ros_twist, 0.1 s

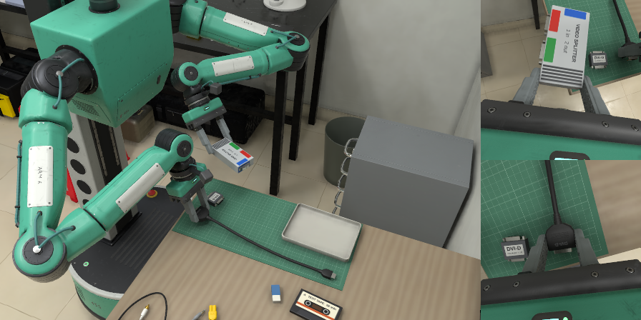R 437 -197 30, 28 -1 -96, -9 -100 -2, 39. L 392 -8 102, 61 -23 -76, -35 -94 0, 57. Camera 915 -887 932, -35 67 -66, 89 46 0

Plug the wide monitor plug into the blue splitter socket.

right_twist: {linear: {x: 0.102, y: 0.008, z: 0.120}, angular: {x: 0.00, y: 0.00, z: -0.26}}
right_gripper: {position: 0.029}
left_twist: {linear: {x: -0.006, y: -0.039, z: -0.003}, angular: {x: 0.00, y: 0.00, z: 0.00}}
left_gripper: {position: 0.047}
